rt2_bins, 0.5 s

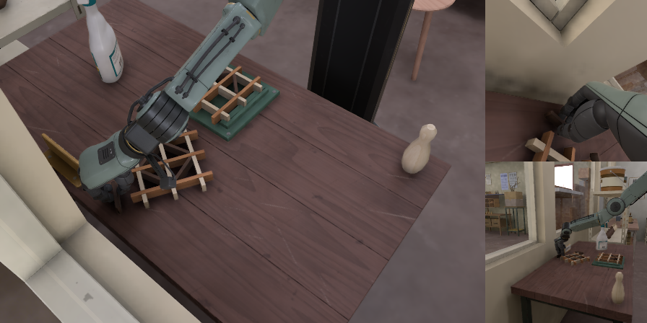R 755 -200 27, -12 -21 -97, 73 -68 6, 6, tips 19 43 150, 32 67 151, 9 68 151, -14 49 79. Base. Camera 1016 297 777, -50 -33 -80, -53 85 -2

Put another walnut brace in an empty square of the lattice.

0 127 128 148 128 128 128 255 131 152 115 125 118 122 127 119 121 128 128 124 128 128 128
